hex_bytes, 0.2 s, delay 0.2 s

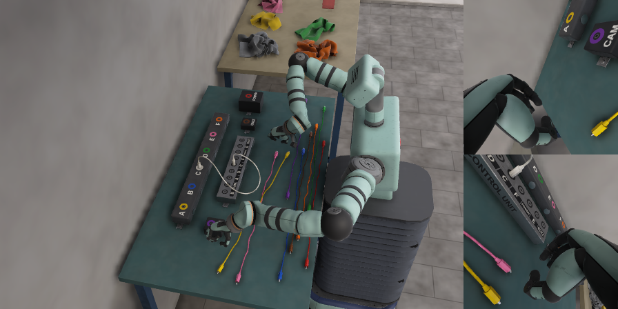R 137 1321 1452, 12 95 29, -91 -2 42, 11, tips 15 23 91, 14 56 92, 5 36 62. L -119 1283 901, -21 94 -28, 92 9 -39, 12, tips 14 -23 90, 14 -56 92, 5 -37 62. Base. Camera 2275, -4 69 72, 100 5 0

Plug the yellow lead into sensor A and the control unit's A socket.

81E7828F08116A1828DE18008008008008008008008008008B581A96B7FC6EE870DCB800800800800800800800800800800800800
